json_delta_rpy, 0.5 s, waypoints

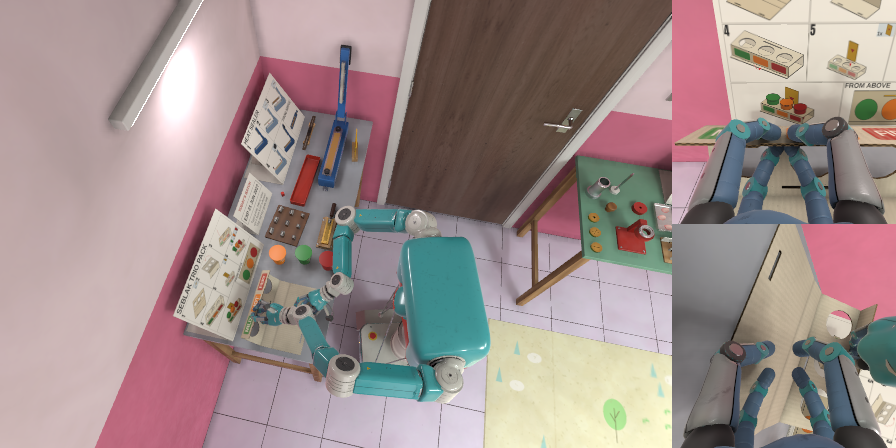R 513 -29 40, 77 32 -56, 64 -50 59, 30, tips 0 -22 123, 21 0 123, 0 21 123, -23 0 124. L 678 -11 102, 89 -21 -41, 11 -76 64, 6, tips 0 14 117, 13 0 118, 0 -5 122, -5 0 122. Base. Camera 398 407 1625, -2 -46 -89, -100 3 1

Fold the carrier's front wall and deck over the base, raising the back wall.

{"right": {"position": {"x": -10.4, "y": 5.9, "z": -1.0}, "rotation": {"roll": 0.0, "pitch": 0.0, "yaw": -1.0}, "thumb": {"thumb_x": 0.0, "thumb_y": 0.2, "thumb_z": 0.4}, "index": {"index_x": 0.3, "index_y": 0.0, "index_z": 0.1}, "middle": {"middle_x": 0.0, "middle_y": 0.3, "middle_z": 0.1}, "ring": {"ring_x": 1.5, "ring_y": 0.0, "ring_z": -0.6}}, "left": {"position": {"x": 0.2, "y": 0.0, "z": -0.6}, "rotation": {"roll": 0.0, "pitch": -0.2, "yaw": 0.0}, "grip": 0.00, "thumb": {"thumb_x": 0.0, "thumb_y": -3.9, "thumb_z": -2.2}, "index": {"index_x": -12.2, "index_y": 0.0, "index_z": -7.3}, "middle": {"middle_x": 0.0, "middle_y": 28.9, "middle_z": -24.9}, "ring": {"ring_x": 27.9, "ring_y": 0.0, "ring_z": -23.9}}, "base": {"forward": 0.3, "left": 0.0, "turn_left": 0.0}}
